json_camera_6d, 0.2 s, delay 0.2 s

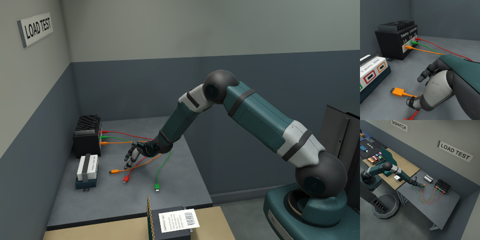R -229 182 1153, -65 73 22, -18 -43 88, 26, tips 15 18 125, 15 75 125, 7 43 74. Base. Camera 705, 0 -90 -43
{"arm": {"position": [-0.229, 0.182, 1.153], "rotation": [-0.740, -0.531, -0.412, -0.181, -0.433, 0.883], "gripper": 0.026, "thumb": [0.015, 0.018, 0.125], "index": [0.015, 0.075, 0.125], "middle": [0.007, 0.043, 0.074]}, "base": [0.000, 0.000, 0.000]}

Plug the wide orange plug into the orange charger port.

{"arm": {"position": [-0.260, 0.201, 1.155], "rotation": [-0.711, -0.565, -0.418, -0.182, -0.426, 0.886], "gripper": 0.017, "thumb": [0.015, 0.024, 0.124], "index": [0.015, 0.070, 0.125], "middle": [0.007, 0.044, 0.074]}, "base": [0.000, 0.000, 0.001]}
